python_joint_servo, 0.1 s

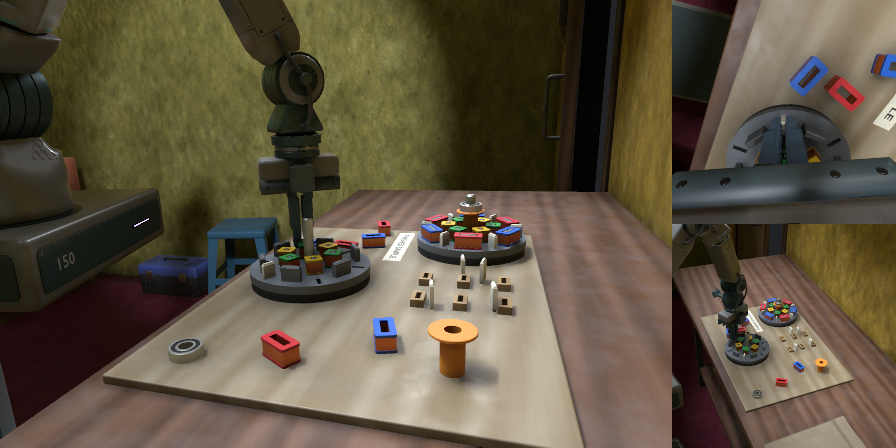R joints 12 32 23 126 -26 27 -75, 456 58 850, -1 1 -100, 95 30 -1, 4. Torso joints 517. Camera 579 -613 1042, -10 96 -25, 99 9 -5
arm.servo_j([0.201, 0.562, 0.403, 2.191, -0.460, 0.475, -1.317])
arm.gripper.move(0.004)
torso.move(0.517)

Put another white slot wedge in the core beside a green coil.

arm.gripper.move(0.019)
